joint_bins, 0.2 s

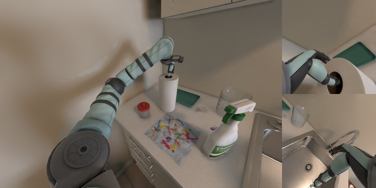R joints 142 91 -113 115 -108 78 -151, 488 -276 1163, 0 0 -100, 100 0 0, 81, tips 13 -10 103, 18 89 104, 3 90 105. L joints 76 68 -33 86 97 -115 83, 605 366 1128, 0 0 -100, -94 -34 0, 56, tips 13 -5 105, 18 -73 106, 4 -73 106. Torso joints 229. Base. Head 48 28. Camera 131 68 1372, 51 66 -55, 74 -67 -11

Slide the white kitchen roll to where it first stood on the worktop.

128 128 128 128 128 128 128 255 128 128 128 128 128 128 128 128 128 127 128 128 129 128 129 128 177 128 127 128 128 128 128 128 129 128 128 128 128 128 128 128
